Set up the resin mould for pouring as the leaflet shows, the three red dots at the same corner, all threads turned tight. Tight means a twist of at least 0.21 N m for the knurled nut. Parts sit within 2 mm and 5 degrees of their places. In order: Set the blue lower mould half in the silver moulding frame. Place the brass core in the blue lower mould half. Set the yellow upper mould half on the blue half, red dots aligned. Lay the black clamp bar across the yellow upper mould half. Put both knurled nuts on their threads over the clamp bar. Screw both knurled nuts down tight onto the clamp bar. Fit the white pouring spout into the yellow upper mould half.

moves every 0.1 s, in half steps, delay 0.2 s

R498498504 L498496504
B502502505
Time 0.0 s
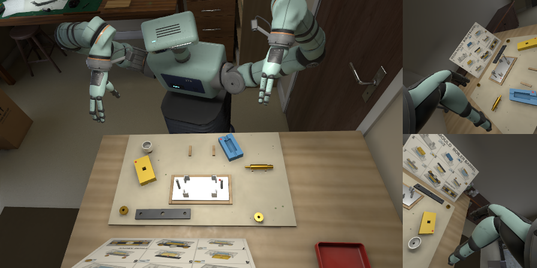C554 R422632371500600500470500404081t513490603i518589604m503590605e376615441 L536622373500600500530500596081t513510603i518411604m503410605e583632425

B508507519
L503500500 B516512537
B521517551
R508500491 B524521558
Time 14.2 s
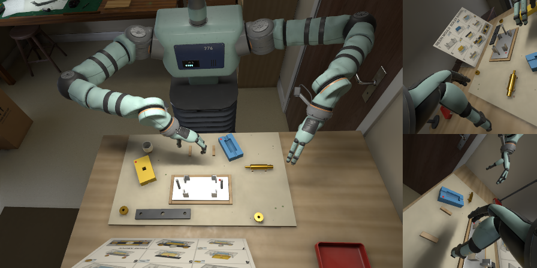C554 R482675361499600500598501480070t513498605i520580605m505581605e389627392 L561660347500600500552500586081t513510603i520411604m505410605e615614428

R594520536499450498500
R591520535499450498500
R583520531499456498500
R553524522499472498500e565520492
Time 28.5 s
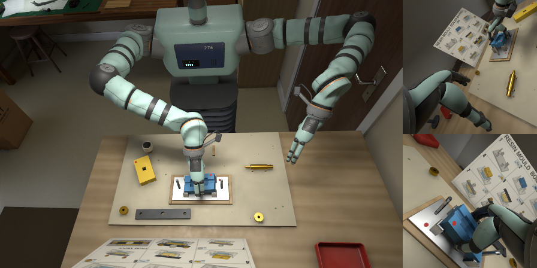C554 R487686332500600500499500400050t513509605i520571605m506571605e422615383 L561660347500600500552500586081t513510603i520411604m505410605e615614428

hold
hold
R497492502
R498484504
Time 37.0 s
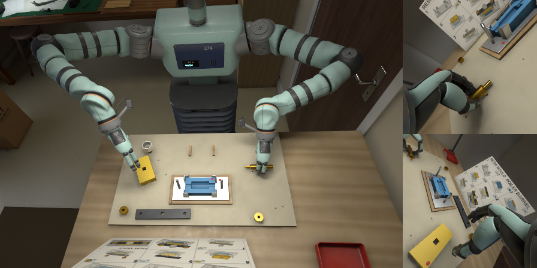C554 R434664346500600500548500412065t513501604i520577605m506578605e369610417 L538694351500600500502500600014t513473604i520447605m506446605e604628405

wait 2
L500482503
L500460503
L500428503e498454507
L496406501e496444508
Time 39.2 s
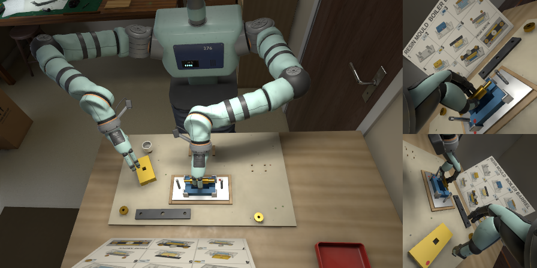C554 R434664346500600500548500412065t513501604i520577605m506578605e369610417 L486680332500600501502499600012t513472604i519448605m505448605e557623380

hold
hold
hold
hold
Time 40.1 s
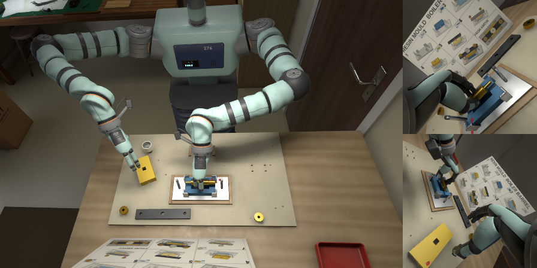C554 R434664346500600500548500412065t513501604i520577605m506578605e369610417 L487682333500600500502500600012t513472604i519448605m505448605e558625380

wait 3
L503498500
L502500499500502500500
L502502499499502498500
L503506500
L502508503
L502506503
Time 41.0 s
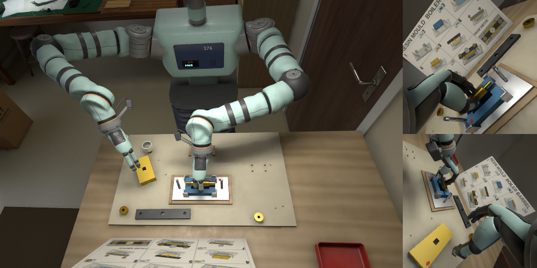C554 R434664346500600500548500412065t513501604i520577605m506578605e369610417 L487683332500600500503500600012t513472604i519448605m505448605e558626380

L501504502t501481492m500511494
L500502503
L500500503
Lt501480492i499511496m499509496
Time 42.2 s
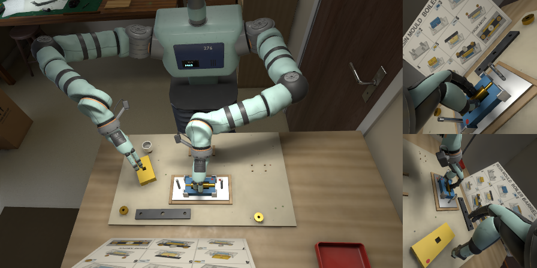C554 R434666346500600500561500421070t512498604i520580605m506581605e368612417 L486686332501600500503500600013t513474604i520448605m506448604e557628379

R505522509500440500500e509528475 Lt500505500i500495500m500496500
R505524509500440500500 L502494503
R505524509498440501500 L502480503m500497500
R505522509498440501500 L505460503
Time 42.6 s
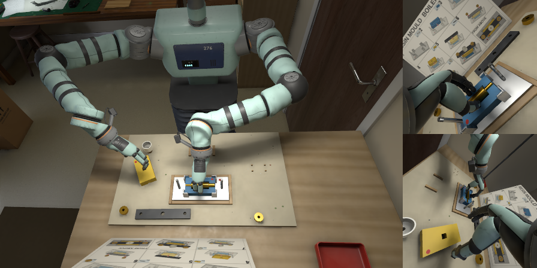C554 R434671348500600500587500451070t512498604i520580605m506581605e369618414 L486686332501600500503500600019t512477604i520445605m506445605e557628379

R505522509501440502500 L514432504500502500500
R505524509501440502500 L526416507500506500500m500500501
R506522508500442500500 L560434514501516502500
R505520506500448500500e532518467 L591462522501526502500
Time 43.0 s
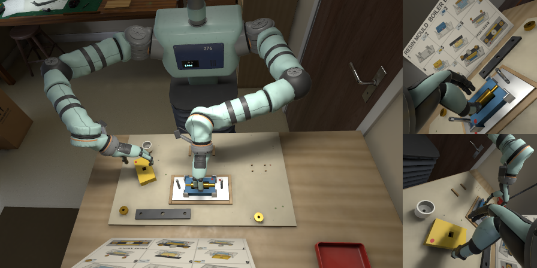C554 R435678349500600500600500502070t512498604i520580605m506581605e373625407 L487678332501600500504500600025t512480604i520442605m506442605e559623380

R505524506500468503500 L607478526500528500500
R504526505500488503500 L608482527502528499500
R501516504 L605484527503530500500
L604486525503530500500
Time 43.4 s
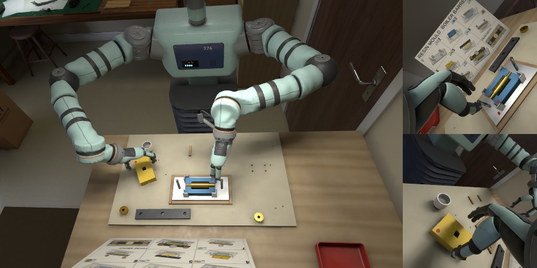C554 R435683350500600500593500538070t512498604i520580605m506581605e378630401 L504668336500600499520501598026t512480604i520442605m506442606e579619387

L604486525502530499500
L597486523500528500500
L575490518501520502500
L550494512503512500500e527496535
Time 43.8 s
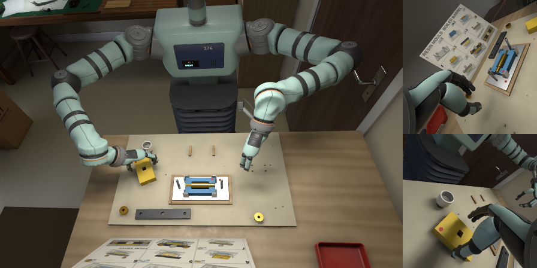C554 R435686351500600500592500539070t512498604i520580605m506581605e378631400 L527664341500600500542500591025t512480604i520442605m506442606e600620403

L525496506502506499500e511494514
hold
hold
hold
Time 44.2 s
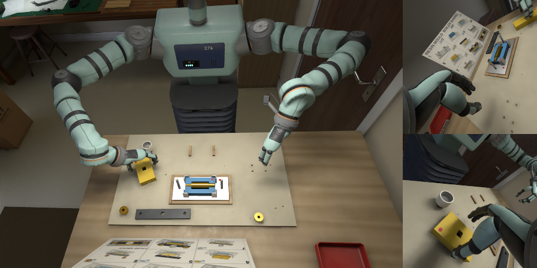C554 R436686351499600500592500538070t512498604i520580605m506581605e378631400 L539663344499600500552500586025t512480604i520442605m506442606e608619412

hold
hold
L498498504
hold
R501498502
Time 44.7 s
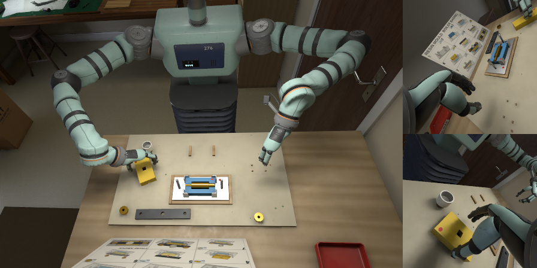C554 R436686350499600500592500538070t512498604i520580605m506581605e378631400 L539663344500600500552500586025t512480604i520442605m506442606e608619412

hold
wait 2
R498506504
R497518505499498498500
R498524504
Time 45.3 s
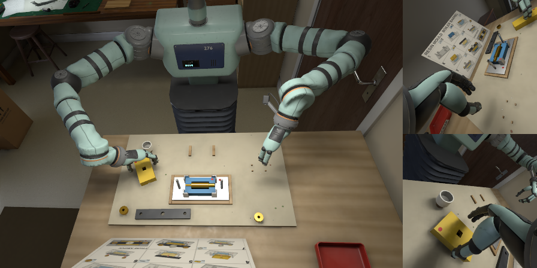C554 R436686350499600500592500538070t512498604i520580605m506581605e379631400 L539663344500600500552500586025t512480604i520442605m506442606e608619412

R500526503t500504500i500497500m500497500
R498524501t500506500i500495500m500495500
R498518501i500495500m500495500
R500508503t500506500m500498500
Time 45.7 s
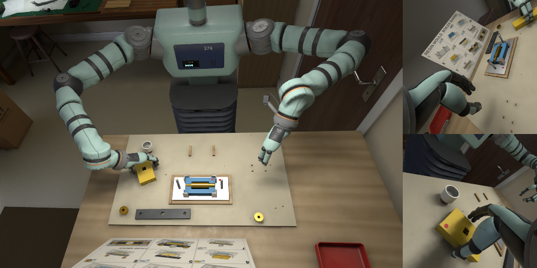C554 R436691351500600500592500539069t512499604i520580605m506580605e378634400 L539663344500600500552500586025t512480604i520442605m506442606e608619412

Rt501514500i500493500m499494500
Rt500500501i500499500m500499500
Rt500499500i500499500m500498500
Rt500508500i500496500m500497500
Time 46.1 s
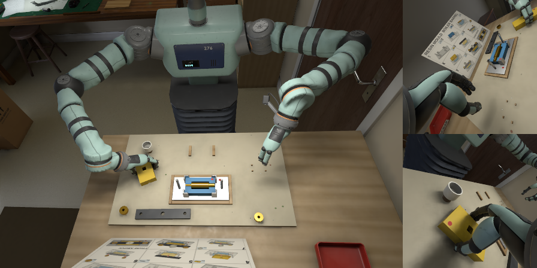C554 R435694351500600500592500539053t513508604i520573605m505574605e379636400 L539663344500600500552500586025t512480604i520442605m506442606e608619412

Rt502526496i499487499m500488498
Rt503539489i498480498m499481496
Rt504542486i498478497m499479495
Ri498476496m499478494
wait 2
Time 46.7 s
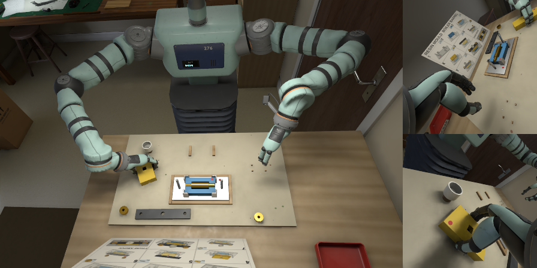C554 R435694351500600500592500539050t513510605i520573605m505572605e379636400 L539663344500600500552500586025t512480604i520442605m506442606e608619412

Rt503541485
R500494503
R500480503
R501462502
R501434502
R502410503500502500500e503454498
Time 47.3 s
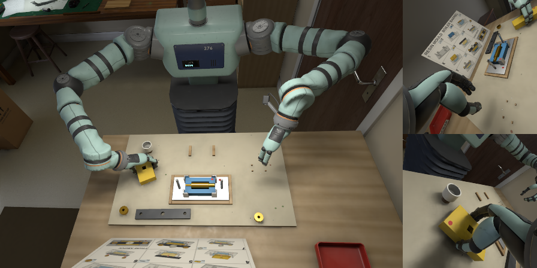C554 R435692351500600500592500539050t512510605i520572605m505572605e378635400 L539663344500600500552500586025t512480604i520442605m506442606e608619412

R513408500500508500500e506452498
R523422494500520500500e508464497
R534452488500538500500e504476499
R543478487500552500500e501484502
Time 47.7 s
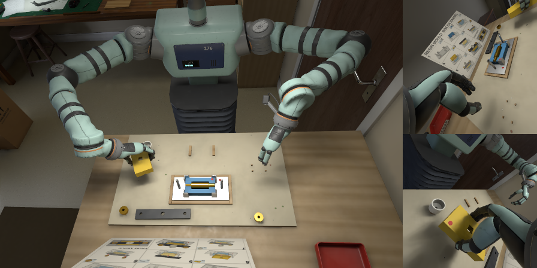C554 R437674350500600499594500535050t512510605i520572605m505572605e378626401 L539663344500600500552500586025t512480604i520442605m506442606e608619412

R549490485499560498500e501486502
R552496485499562498500e506484498
R554498485499560498500e515480490
R556498484499560498500
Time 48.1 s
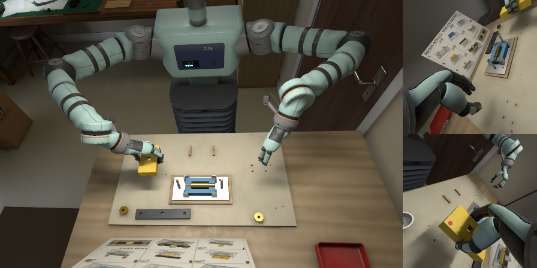C554 R447670346499600500600501495050t512510605i520572605m505572605e378621402 L539663344500600500552500586025t512480604i520442605m506442606e608619412

R556498484499562498500
R556496484497562500500
R556496484497560500500
R556496484497560500500
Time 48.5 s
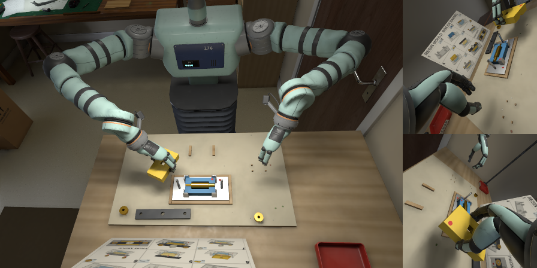C554 R459670342499600501586501450050t512510605i520572605m505572605e383615400 L539663344500600500552500586025t512480604i520442605m506442606e608619412

R554496485497560500500
R555498482497562500500
R555498482497562500500
R553498484497560500500e597472477
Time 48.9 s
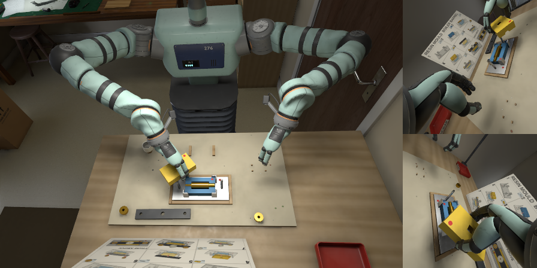C554 R472670338499600500555501416050t512510605i520572605m505572605e395605394 L539663344500600500552500586025t512480604i520442605m506442606e608619412

R547502486498560501500
R540510489498556501500
R531524494497536500500
R519538495497516500500
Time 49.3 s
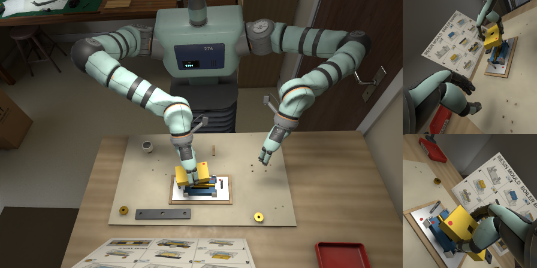C554 R483671334499600500512501401050t512510605i520572605m505572605e416599390 L539664344500600500552500586025t512480604i520442605m506442606e608619412

R508540497
R500534500
R498518504500500500500
hold
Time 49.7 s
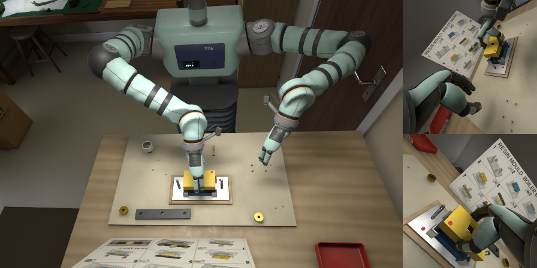C554 R487680333500600500499500400050t512510605i520572605m505572605e426602387 L539664344500600500552500586025t512480604i520442605m506442606e608619412

hold
hold
hold
hold
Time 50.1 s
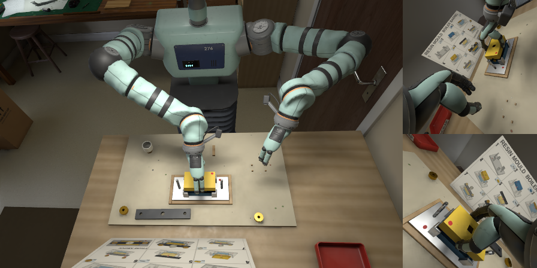C554 R487681333499600500499500400050t512510605i520572605m505572605e427603386 L539663344500600500552500586025t512480604i520442605m506442606e608619412

R496496501
R496496501
hold
R497496502
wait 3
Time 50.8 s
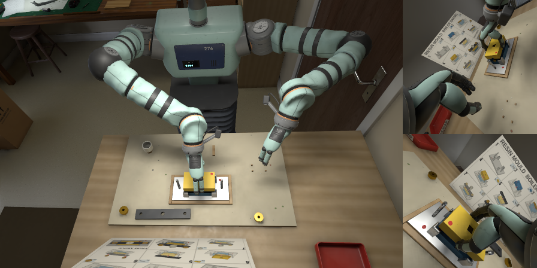C554 R486681332499600500499500400050t512510605i520572605m505572605e426603386 L539663344500600500552500586025t512480604i520442605m506442606e608619412

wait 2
R500498503
R500502503500500497500
R498504504
R497506502
R497508502
R500506503
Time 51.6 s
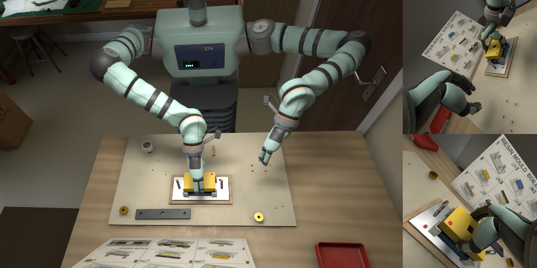C554 R487683333500600500499500400050t512510605i520572605m505572605e426604386 L539663344500600500552500586025t512480604i520442605m506442606e608619412

R500506503
R498508504
R498504504
hold
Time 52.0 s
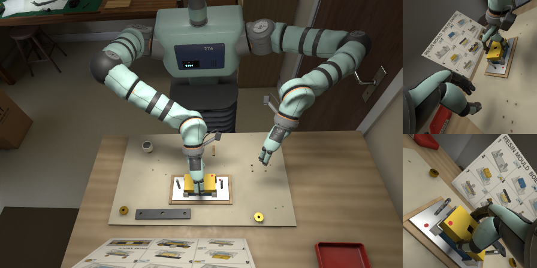C554 R487685333500600500499500400050t512510605i519572605m505572605e426606385 L539663344500600500552500586025t512480604i520442605m506442606e608619412

hold
R497500502t501522496i500488499m500488498
Rt501500500i500499500m500499500
Rt500499500i500501500m500501500
Rt500499500i500502500m500501500
Rt500499500i500502500m500502500
Rt500498500i500502500m500502500
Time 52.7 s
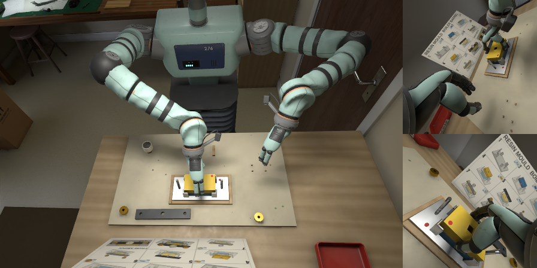C554 R487685333501600500499500400053t513509605i520574605m505573605e426606385 L539663344500600500552500586025t512480604i520442605m506442606e608619412

Rt500491499i500507500m500509500
Rm500508500
Rt500495500i500503500m500504500
Ri500499500m500499500
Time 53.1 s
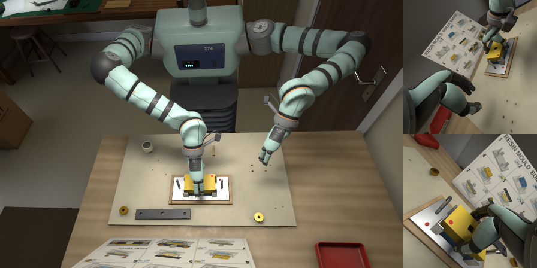C554 R487686333500600500499500400060t512505604i520578605m505578605e426606385 L539663344500600500552500586025t512480604i520442605m506442606e608619412

R500488503t500501500i500497500m500496500
R500474503t500501500i500497500m500496500
R493452498t500506500i500494500m500495500
R484426492t500507500i500494500m500491500
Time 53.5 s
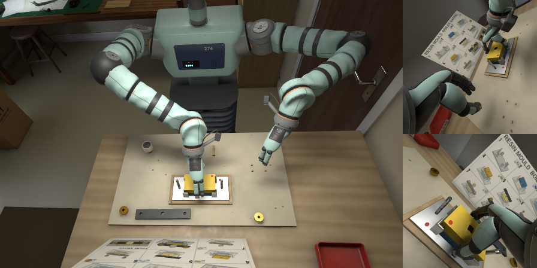C554 R487685333500600500499500400068t512500604i520580605m505581605e426606385 L539663344500600500552500586025t512480604i520442605m506442606e608619412

R464430480i500494500m500495500
R439458461t500506500i500494500m500495500e462494507
R421484448t500505500i500497500
R414494443t501517499i500492500m500492499
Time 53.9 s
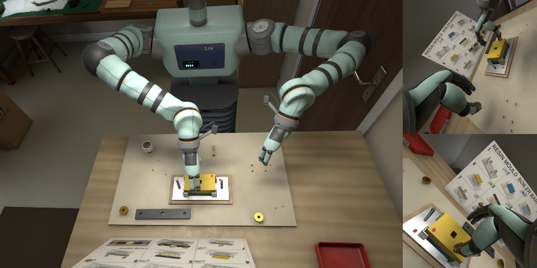C554 R484674331501600500499500400056t513505604i520574605m505573605e422600388 L539663344500600500552500586025t512480604i520442605m506442606e608619412

R416502444t500503500i500498500m500499500
R421506448t500497500m501499500
R437518458i500502500
R461534477
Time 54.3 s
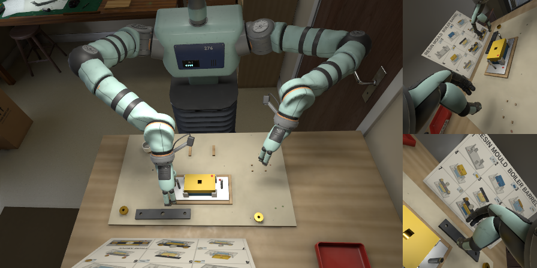C554 R465671317501600501500501400037t513517604i520566605m505567605e411604388 L539664344500600500552500586025t512480604i520442605m506442606e608619412

R481548492
R494554499
R498550501500500500500e513528487
R500540503
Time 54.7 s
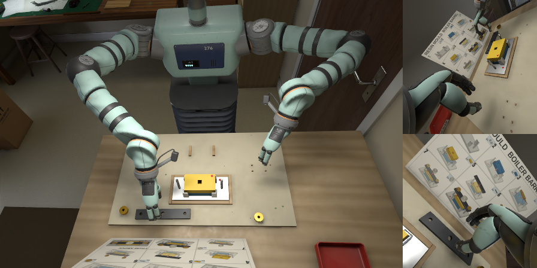C554 R456679311501600500500500400046t513510604i520568605m506568605e407611387 L539663344500600500552500586025t512480604i520442605m506442606e608619412

R498526504
hold
hold
hold
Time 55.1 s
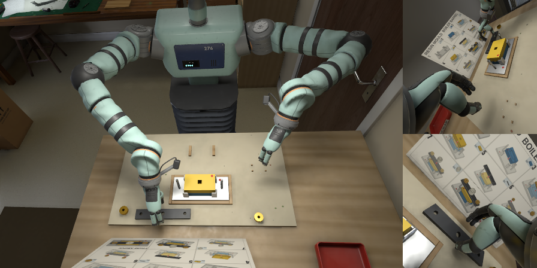C554 R456688311500600501500501400046t513510604i520568605m506568605e409615385 L539663344500600500552500586025t512480604i520442605m506442606e608619412

R500498503
hold
R501498502
hold
hold
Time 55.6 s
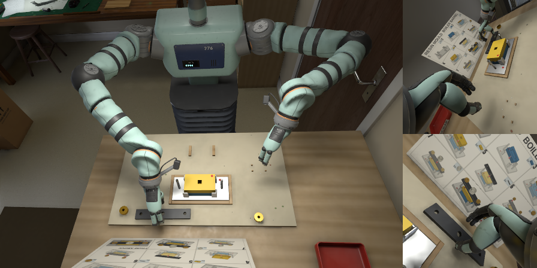C554 R456689311500600500500500400046t513510604i520568605m506568605e409615385 L539663344500600500552500586025t512480604i520442605m506442606e608619412

hold
R498510504
R498522504t500504500i500497500m500498500
R497524502498498501500t500506500i500495500m500495500
R497522502i500495500
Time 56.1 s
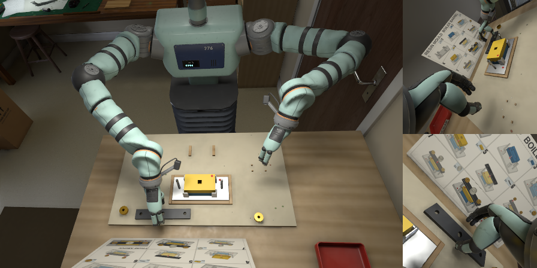C554 R456690311500600500500500400046t513510604i520568605m506568605e409616385 L539663344500600500552500586025t512480604i520442605m506442606e608619412

R498512504i500499500m500499500
R500502503t501515498i500493499m499494499
Rt500502500i500499500m500499500
Rt501511498i500494499m500494499
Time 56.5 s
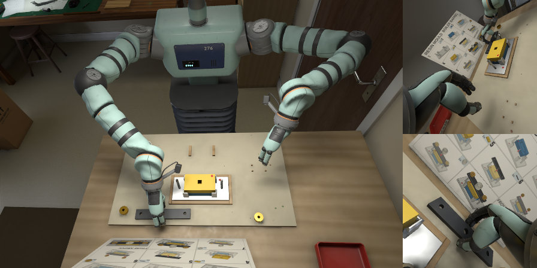C554 R456695311500600500500500400036t513515604i520564605m506564605e409619384 L539664344500600500552500586025t512480604i520442605m506442606e608619412

Rt502523492i499487497m500488496
Rt504535484i498481494m499482493
hold
Rt504535483i498479494m499481493
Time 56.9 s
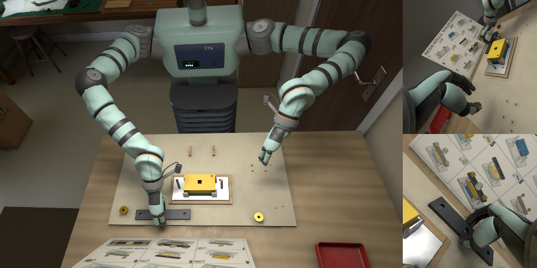C554 R456695311500600500500500400027t513521604i520560605m506560604e409619384 L539663344500600500552500586025t512480604i520442605m506442606e608619412

hold
hold
Ri497479493
hold
hold
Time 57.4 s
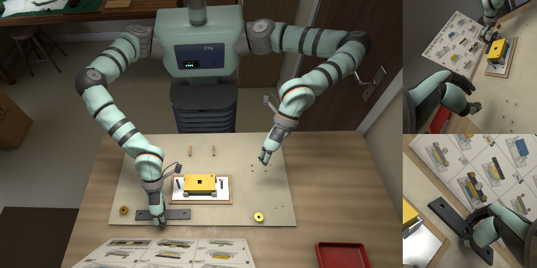C554 R456695311500600500500500400026t513522604i521560605m506560605e409619384 L539663344500600500552500586025t512480604i520442605m506442606e608619412

hold
R498496504
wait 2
R498480504
R497462502
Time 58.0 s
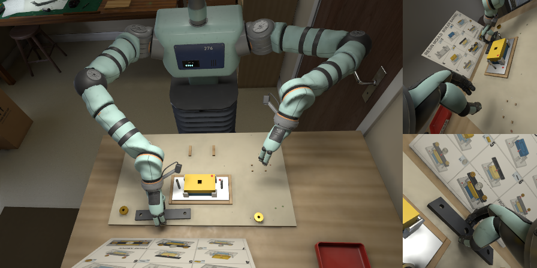C554 R456695311500600500500500400026t513522604i521560605m506560605e409619384 L539663344500600500552500586025t512480604i520442605m506442606e608619412

R498436501t505536482
R502412503
R511406511e503450513
R526414523500502500500e514450512
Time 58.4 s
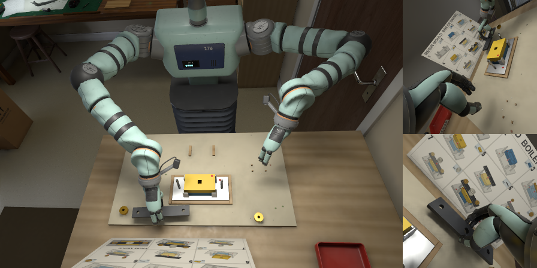C554 R456685311500600500500500400026t513522604i521560605m506560605e408615386 L539663344500600500552500586025t512480604i520442605m506442606e608619412

R548444539e525462506
R571474551500502500500e540472499
R579492558500502500500e544478498
R580494559500502500500e550478499
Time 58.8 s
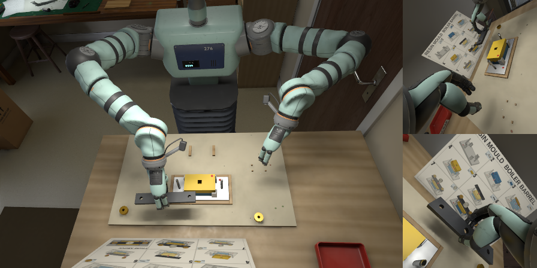C554 R464670317500600499499499400026t513522604i521560605m506560605e410604389 L539663344500600500552500586025t512480604i520442605m506442606e608619412

R579496558500502500500
R569498552
R544510537t506536482
R519518518
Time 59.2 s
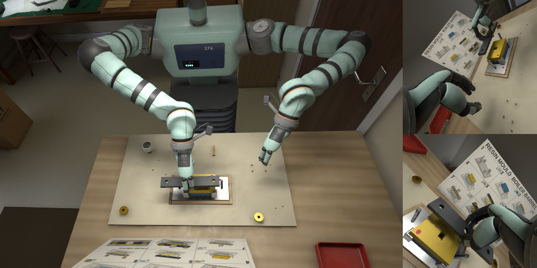C554 R482670329500600499498499400026t513522604i521560605m506560605e421598389 L539663344500600500552500586025t512480604i520442605m506442606e608619412

R505512506
R498502501
hold
hold
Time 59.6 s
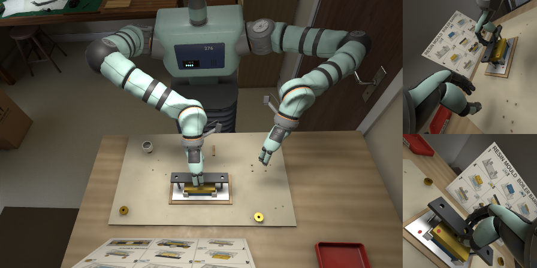C554 R487673332500600499498499400026t514522604i521560605m506560605e426599388 L539664344500600500552500586025t512480604i520442605m506442606e608619412

hold
R498496504499502498500
hold
R497496502500500500500
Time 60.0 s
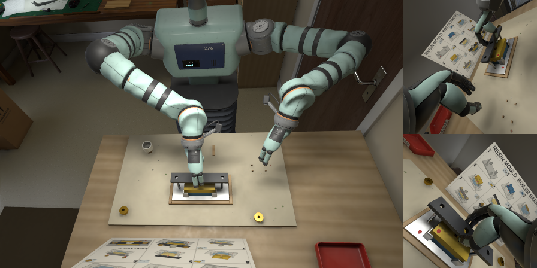C554 R487673332500600499497499400026t514522604i521560605m506560605e426599388 L539663344500600500552500586025t512480604i520442605m506442606e608619412

hold
hold
hold
R497498502498498501500
R495502504497496500500
